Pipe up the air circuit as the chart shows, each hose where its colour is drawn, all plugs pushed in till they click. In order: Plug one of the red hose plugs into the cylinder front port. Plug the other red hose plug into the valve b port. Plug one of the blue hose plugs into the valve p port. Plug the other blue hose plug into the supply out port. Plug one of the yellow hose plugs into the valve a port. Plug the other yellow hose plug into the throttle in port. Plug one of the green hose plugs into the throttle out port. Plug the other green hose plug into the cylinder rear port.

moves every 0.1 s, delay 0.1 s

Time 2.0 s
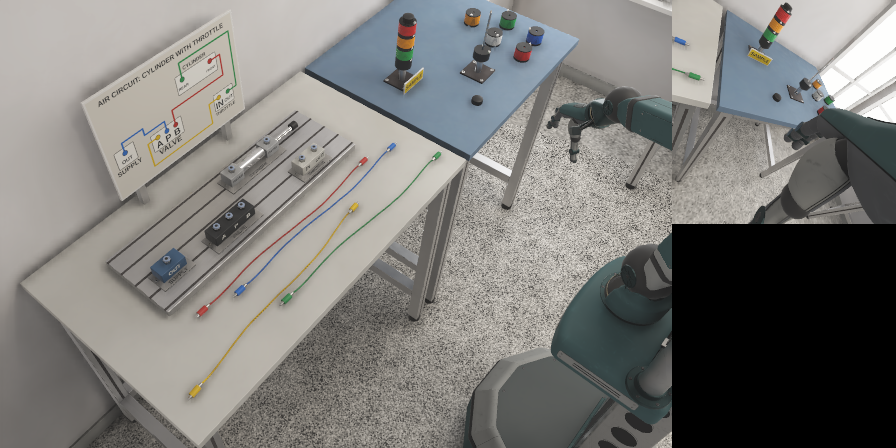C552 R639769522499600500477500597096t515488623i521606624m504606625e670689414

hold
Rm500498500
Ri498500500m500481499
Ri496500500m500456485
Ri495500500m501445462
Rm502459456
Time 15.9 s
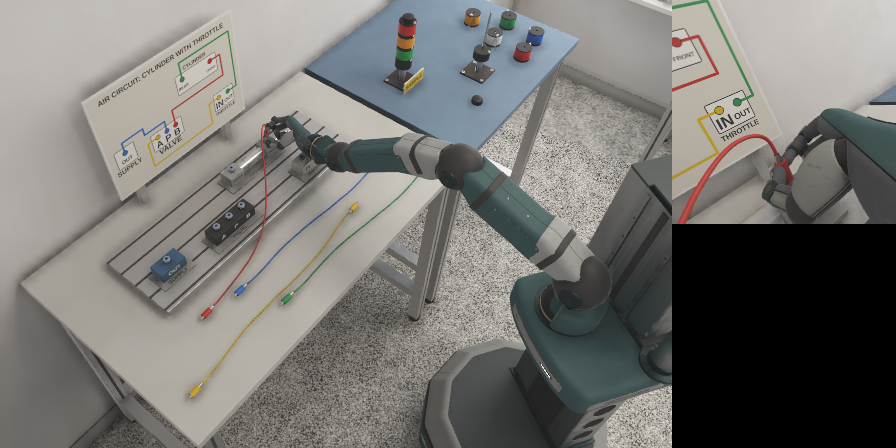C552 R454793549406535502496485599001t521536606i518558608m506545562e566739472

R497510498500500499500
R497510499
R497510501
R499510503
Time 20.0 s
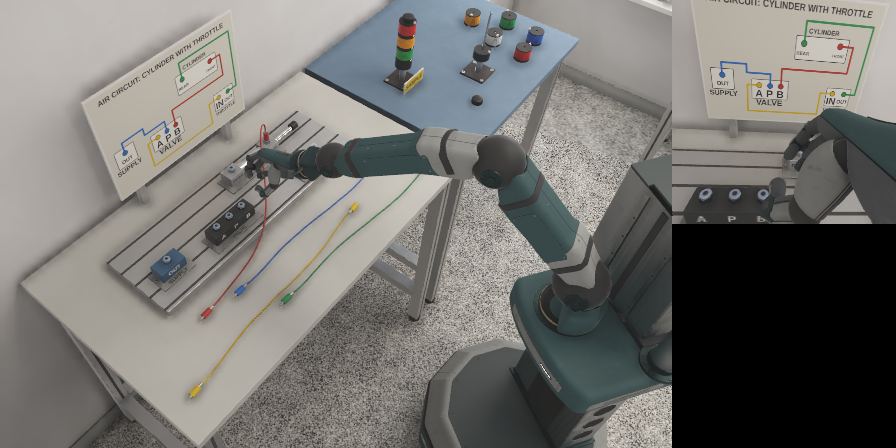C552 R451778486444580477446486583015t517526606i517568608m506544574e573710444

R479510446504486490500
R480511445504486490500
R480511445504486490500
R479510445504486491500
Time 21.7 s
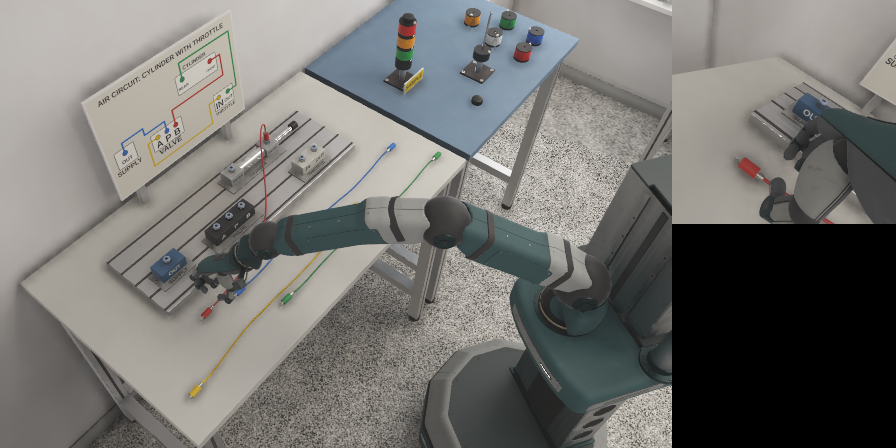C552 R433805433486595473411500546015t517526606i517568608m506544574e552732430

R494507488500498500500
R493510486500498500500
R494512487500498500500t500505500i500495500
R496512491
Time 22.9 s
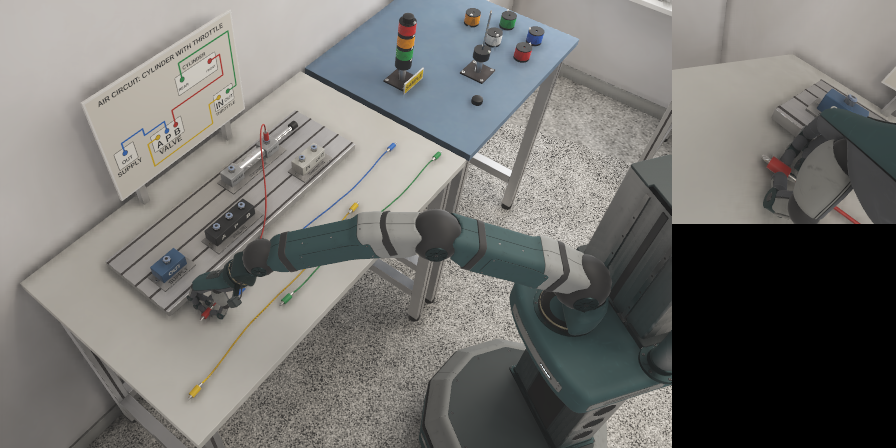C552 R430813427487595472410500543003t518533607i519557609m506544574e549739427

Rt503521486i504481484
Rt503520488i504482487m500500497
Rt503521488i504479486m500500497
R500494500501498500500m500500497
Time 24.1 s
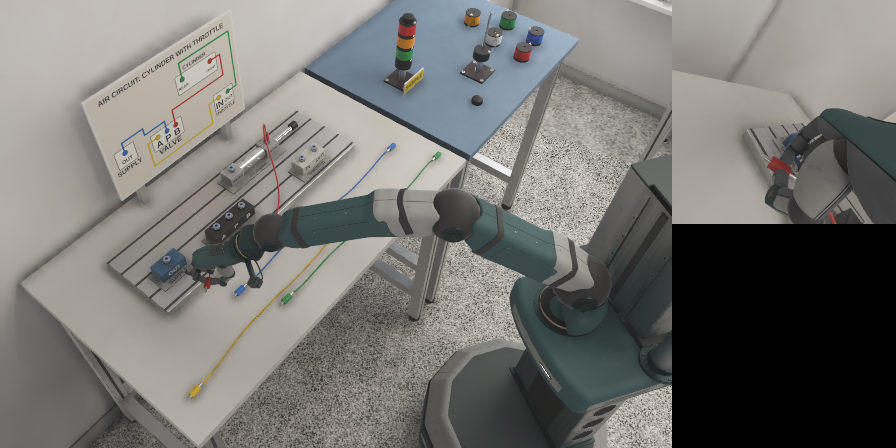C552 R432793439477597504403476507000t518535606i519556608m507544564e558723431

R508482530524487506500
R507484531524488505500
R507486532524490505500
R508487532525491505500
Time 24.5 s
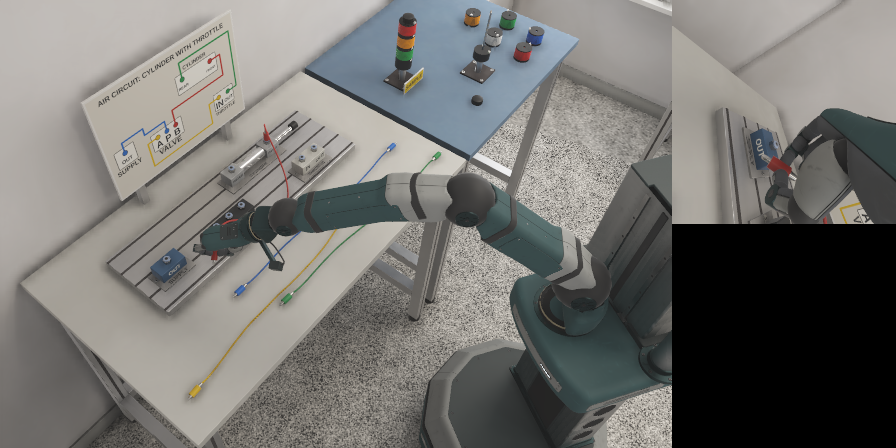C552 R435785453464588532407470479001t518535606i518556608m507545563e563717434

R509489534526491505500
R509491536526492504500
R509494538527494503500
R509496540527495503500
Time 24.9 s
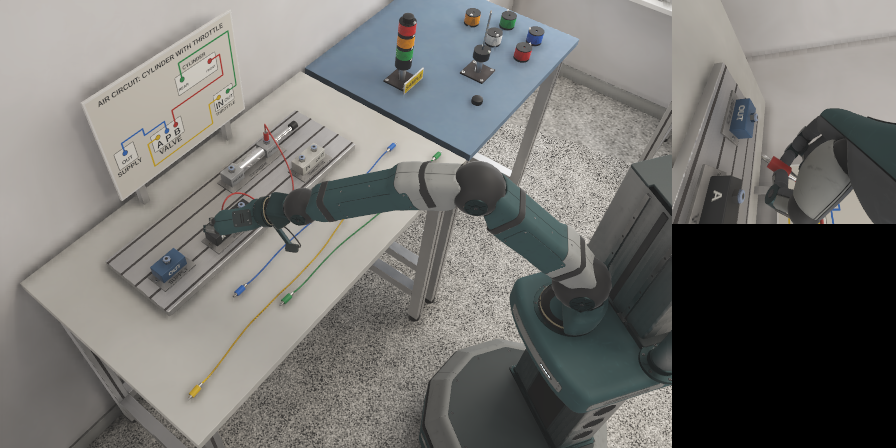C552 R438779469453567558413476456001t518535606i518556608m507545563e567714437

R509498542527496502500
R509503540526498502500
R509508537524499501500
R507513529519499500500
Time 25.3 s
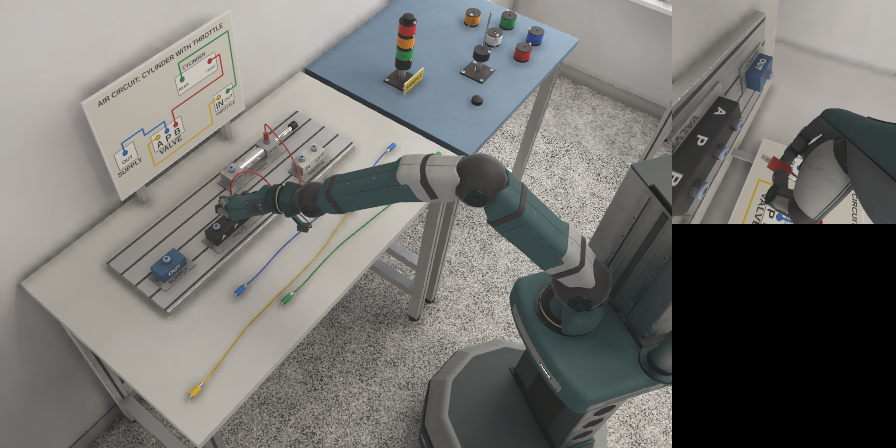C552 R441779487447538576416493446001t518535606i518556608m507545563e567716442

R504519518511500500500
R502517509506500501500
R501508504
hold
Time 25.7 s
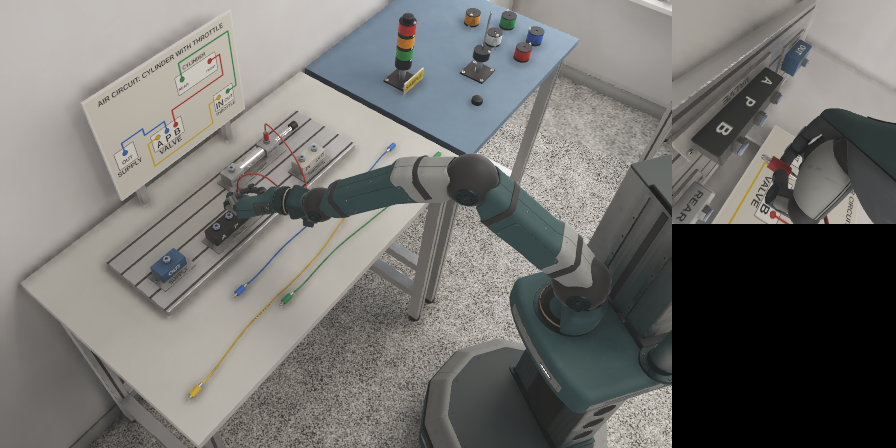C552 R443785494447525581417502445001t518535606i518556608m507545563e564719445

hold
hold
hold
R500504500502500500500
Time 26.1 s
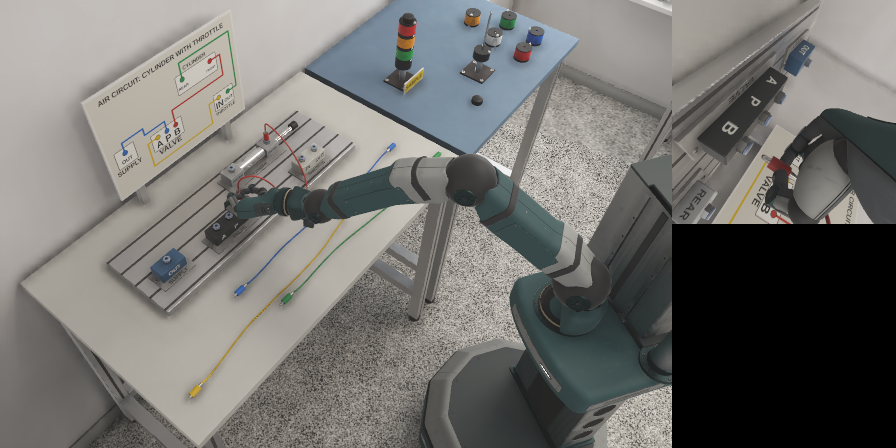C552 R443785494447525581417501445001t518535606i518556608m507545563e564719445

R500508500503499500500
R500509500
R500507500501500500500
R500505500
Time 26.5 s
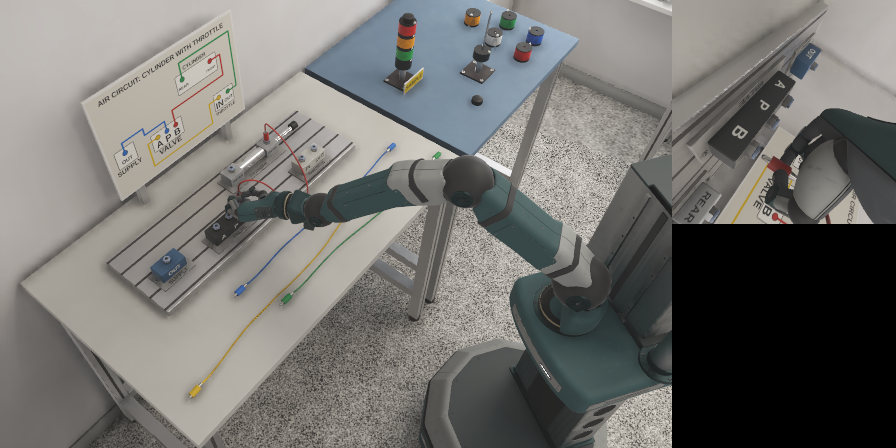C552 R443788494446523581417503444001t518535606i518556608m507545563e563721445

R500505500
R500504500499500501500
R500505500499501502500
R500506501498501503500
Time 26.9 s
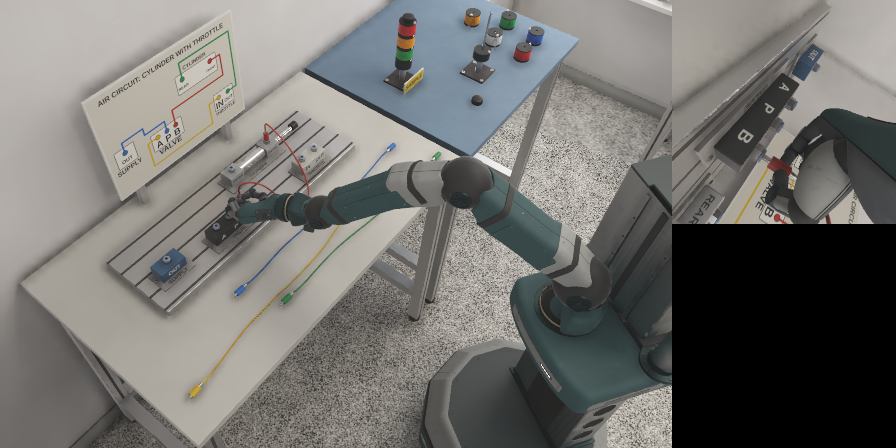C552 R443789494446522581417501445001t518535606i518556608m507545563e562722445

R501507500498501503500
R500507500
hold
hold
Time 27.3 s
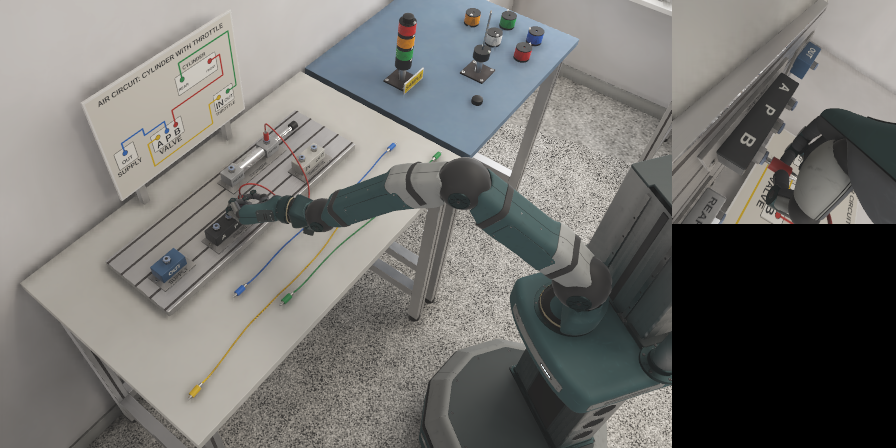C552 R443790494446522581416498445001t517535606i518556608m507545563e562722445

hold
R500507501499500501500
R500509501497501503500
R501512501497501503500
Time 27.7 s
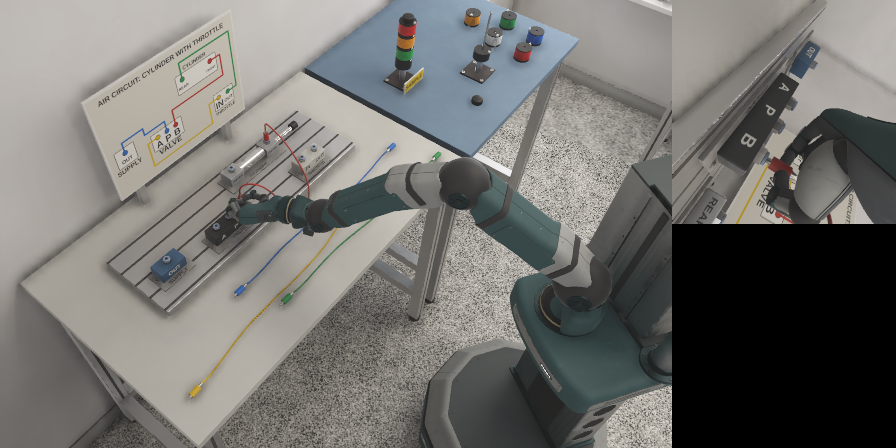C552 R443790494446522581416494446001t516535606i518556608m507545563e561723446

R501514500497501503500
R500515501498501503500
R500516501498500502500
hold
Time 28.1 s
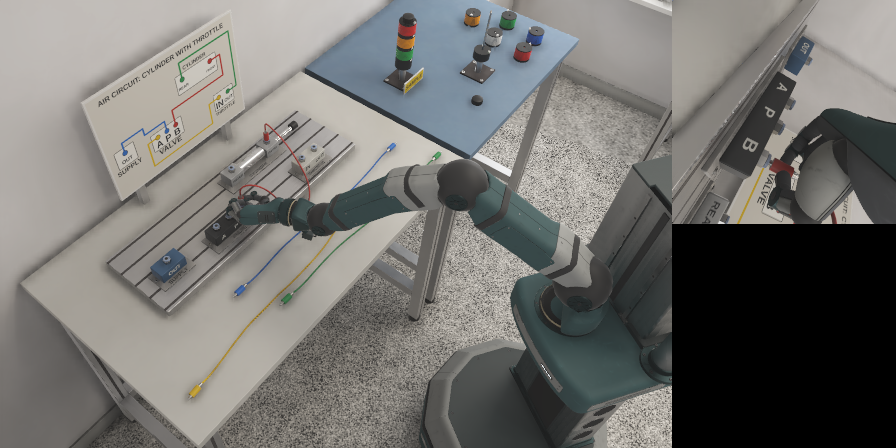C552 R443791494445521581416488446001t515535606i518557608m507545563e561724446

hold
hold
R500505500500500499500t505516491i504483489
R500500500500500500500t501506497i501494497
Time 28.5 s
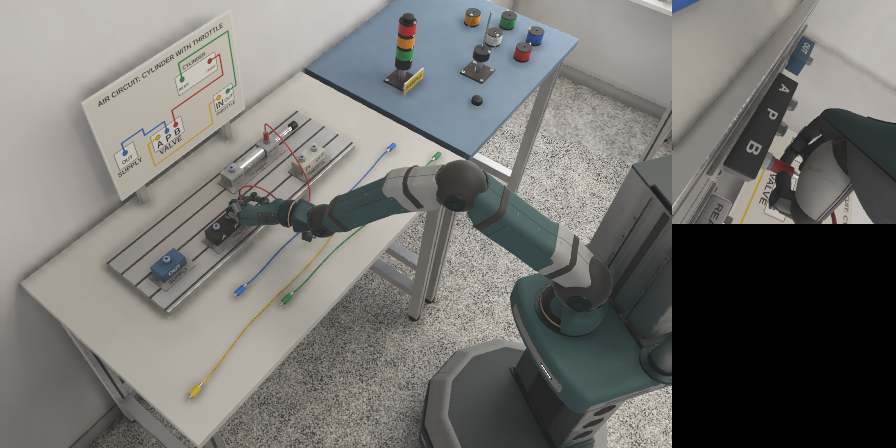C552 R443792494445522581416487447001t515535606i518557608m507545563e560725446

R500499500t500499500i500501500
R500500500t500497500i500503500
Rt500495500i500504500
R501499499t501491500i499509499m500499505
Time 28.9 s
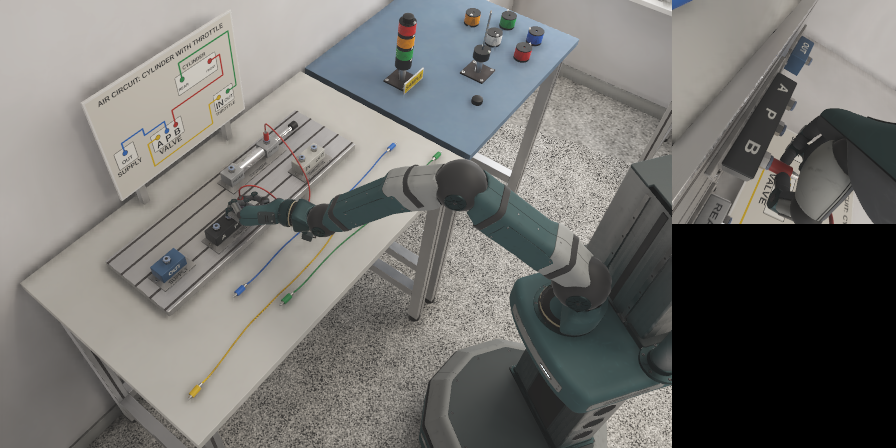C552 R443792494445522581416487447005t515533606i518559609m507545563e561724446

R505497492500499500500t502494501m500500506
R510495484500498500500i499506499m500500506
R514490481498498500500t501499500m500500506
R516484483496499500500m500499505
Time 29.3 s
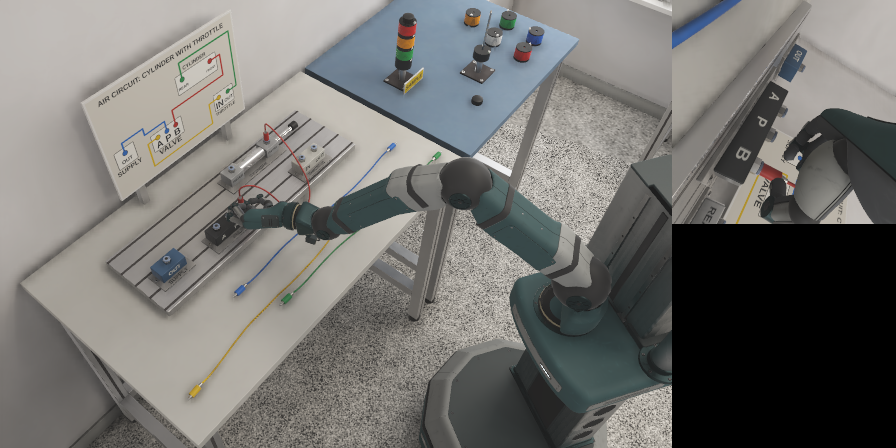C552 R446790489444522580417487445015t516526607i517568608m507545569e562721444

R516470487491500500500
R516459491485502499500
R514459491479503498500
R511466489475504498500m500500501
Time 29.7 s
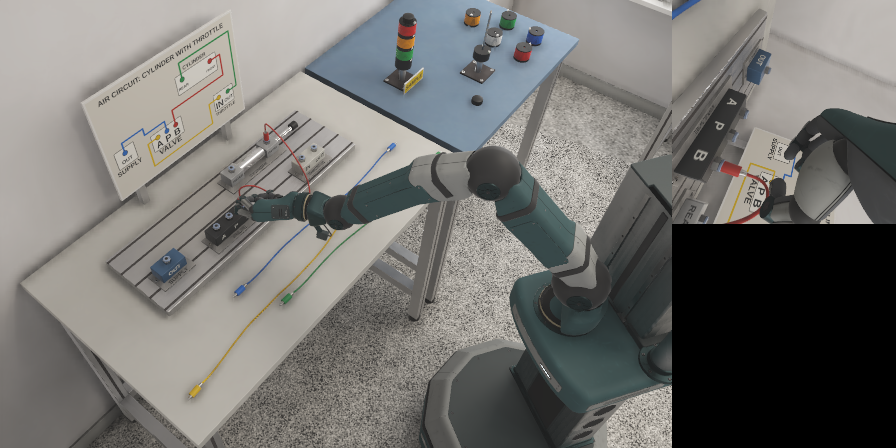C552 R453776484445536575417478449016t517525606i517568607m507544574e572710440

R506480486473505498500
R502491485473505497500
R499500484473506497500
R498504484473507497500
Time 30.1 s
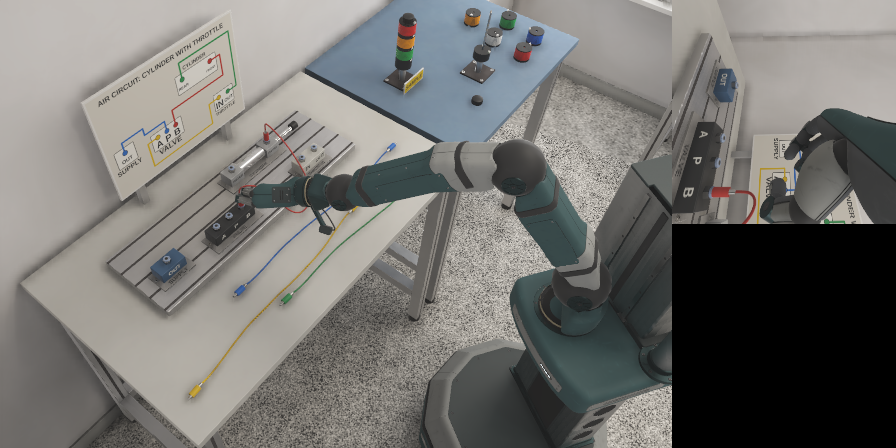C552 R456770477451565558413464467016t517525606i517568607m507544574e581702437

R497508483473508497500
R496511483473509497500
R496513483474510497500
R496513482475511496500
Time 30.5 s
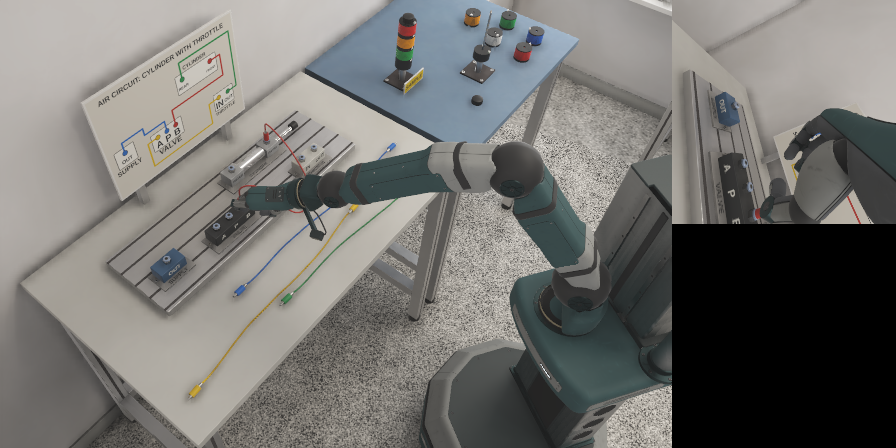C552 R455775469461586533408460495016t517525606i517568607m507544574e580703436

R496513482475512496500
R496514482475513496500
R496515482476513495500
R496517482477514495500
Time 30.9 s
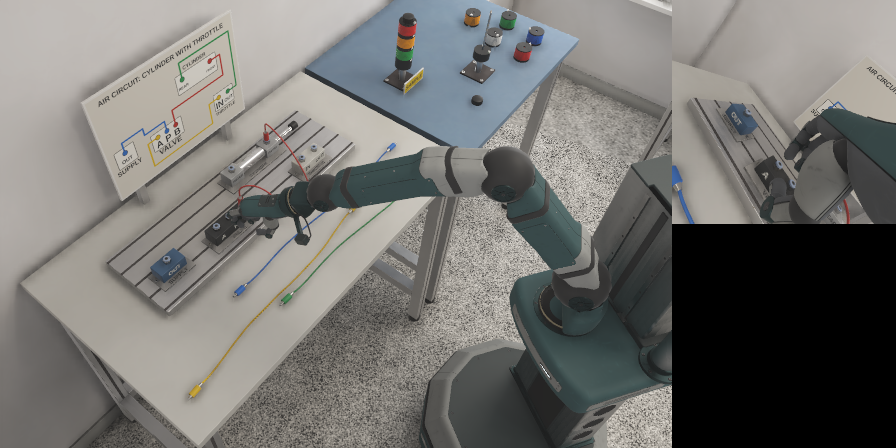C552 R453782459472596501408473529016t517525606i517568607m507544574e575706435

R496521482477515495500
R497526483479515494500
R497533485482514495500
R498537487486511496500
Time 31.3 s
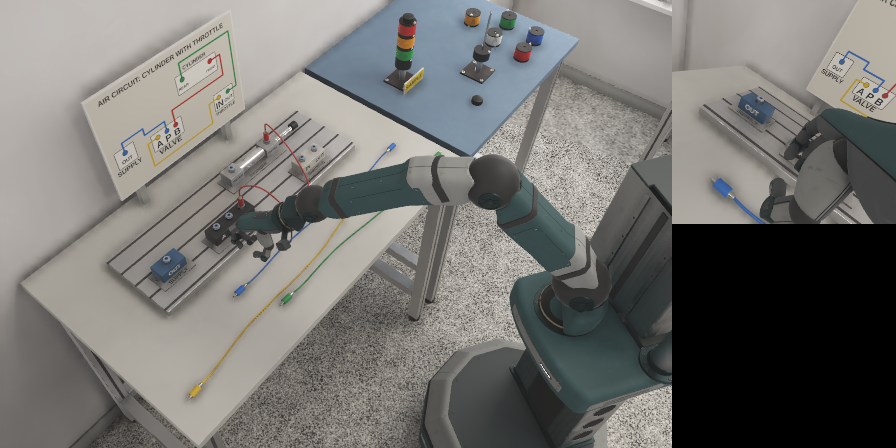C552 R452794451477594476417493555016t517525606i517568607m507544574e569711435

R499535492492507497500
R499527497497503499500
R500515500499501500500
hold
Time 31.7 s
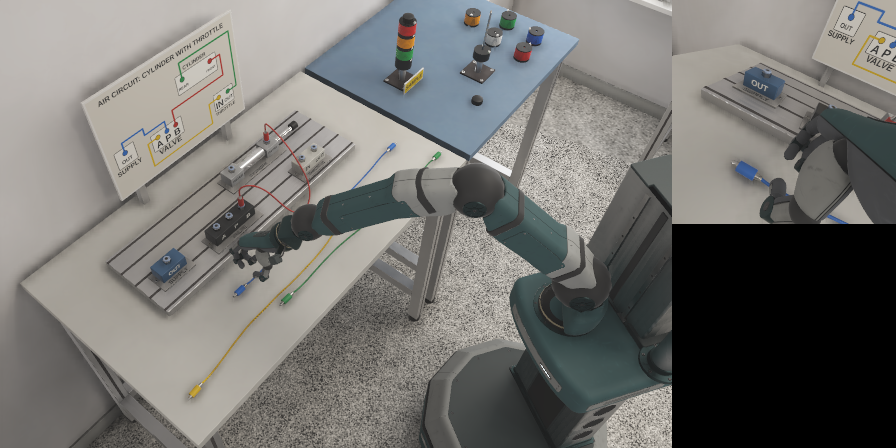C552 R452805448477593470420500560016t517525606i517568607m507544574e565716435

hold
hold
R496503494500499500500
R492506488500498500500
R490510485500497500500
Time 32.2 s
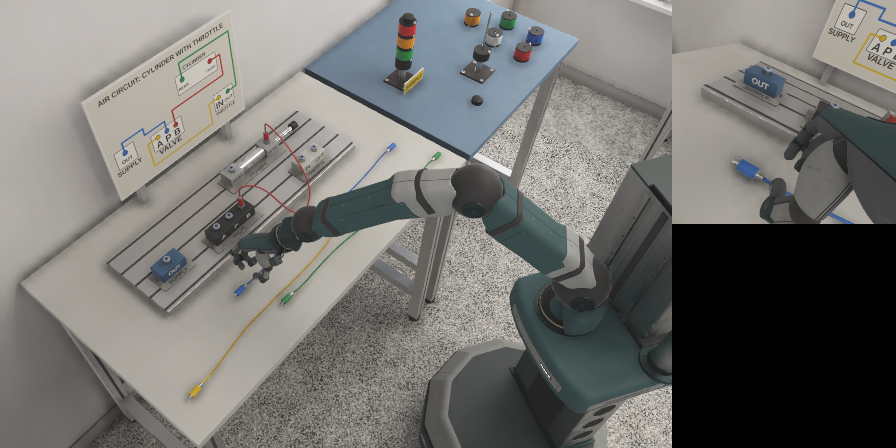C552 R451806447478593470420500560016t517525606i517568607m507544574e563717434

R490511486500497500500t501505500i501495500
R493513491
R496512495
R499508498i500495500
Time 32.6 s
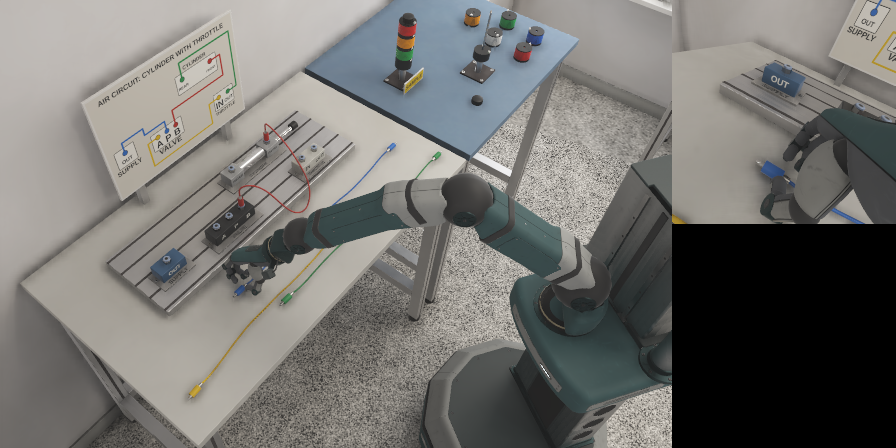C552 R447812442479593469418500557010t517529606i518564607m507544574e560721433

Rt500501500
Rt500502500i500495500
R500500500t500503500i501495500
Rt500504500i500495500
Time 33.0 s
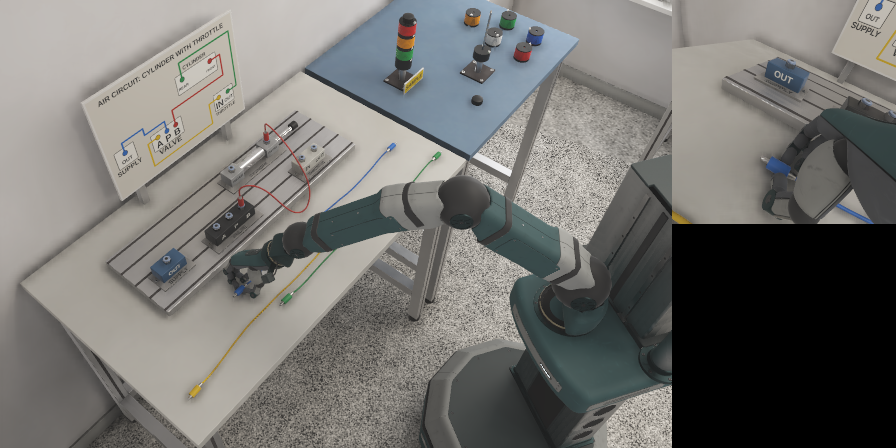C552 R447813442479593469418500557006t517531606i518560608m507544574e560721433

Rt500499500i500500499
Rt501507496i501493496m500500498
Rt502516491i503486490m500500497
R500498500501499500500t503521487i504481487m500500497
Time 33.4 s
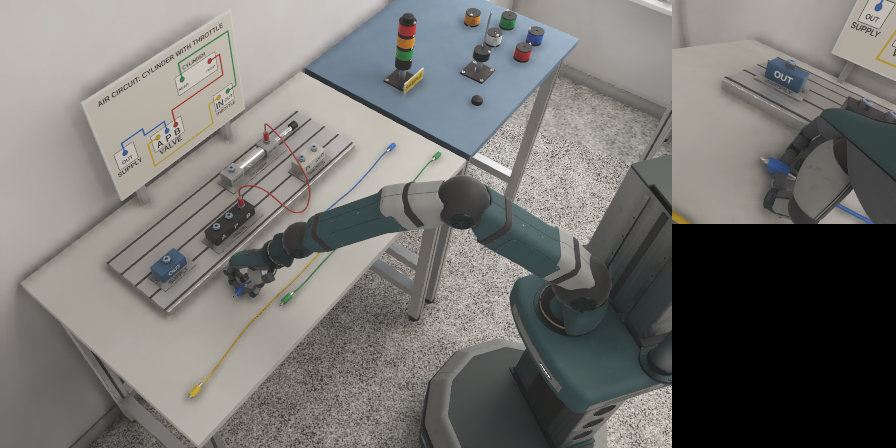C552 R447813442479593469418500557003t517533606i518557607m507544574e560721433

R500489500503497501500m500500497
R500478501505495502500t502521487i504479486m500500497
R499468504510490503500t502517490i504482488m500500497
R498463508516486503500t502513493i503485491m500500497
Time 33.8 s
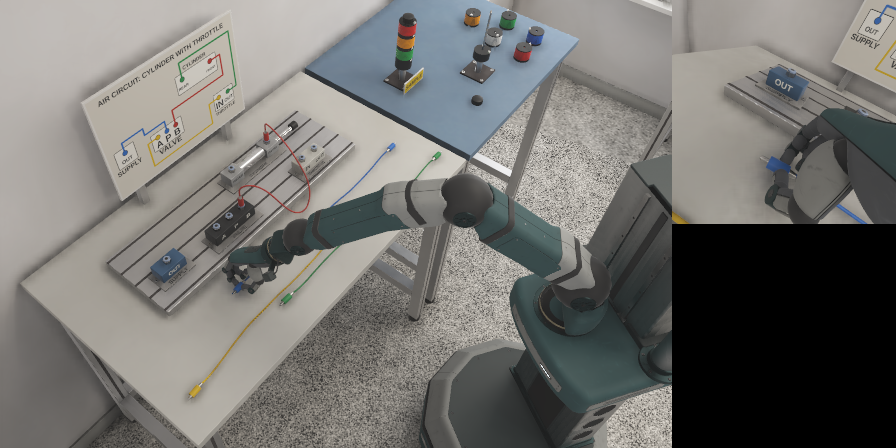C552 R447808442479594472416497554001t518535606i519558608m507544570e561719433

R497465512519484504500t501509495i502489493m500500497
R496470514520484505500i502489494m500500497
R496474516521484504500t501510494i503488493m500500497
R496476517522485504500t501513493i503486491m500500497
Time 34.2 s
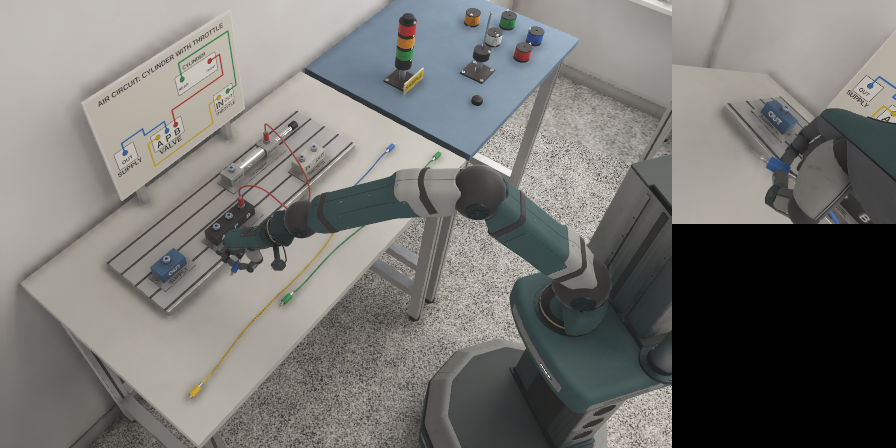C552 R445792448476597496406478526001t518534606i518557608m507544566e567713433

R496477517523485504500t502515492i503485490m500501498
R496478517523486504500t502517490i502483488
R496480518523487504500t503519488i504481486m500501499
R496482519524488504500t503521487i505480485
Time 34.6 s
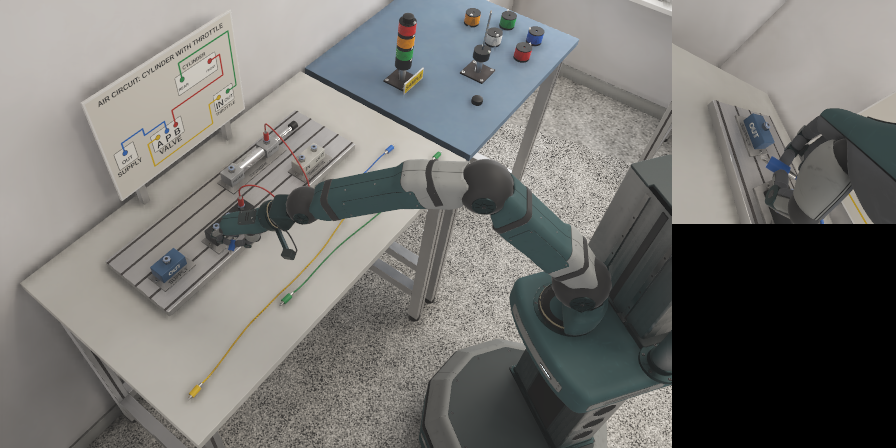C552 R444783456470593520405469499001t518534606i519557608m507545563e569711434

R495484519524488503500
R495486520525489503500
R496489521525490503500
R496491522525491502500
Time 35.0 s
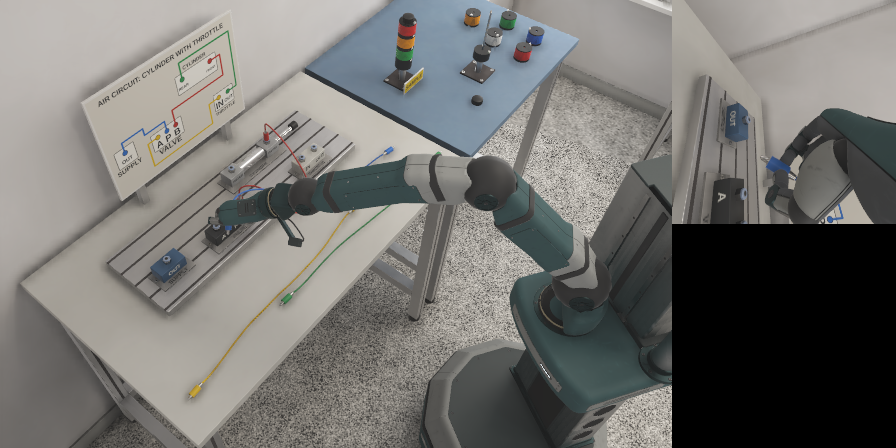C552 R441775465459579546409470470002t518535606i518557608m507545563e570711436

R495495524526492502500t502518490i504482488
R495499525527493502500t502514493i503486491m500501498
R495504525526494502500t502511494i503488492
R495509524525495501500m500500499
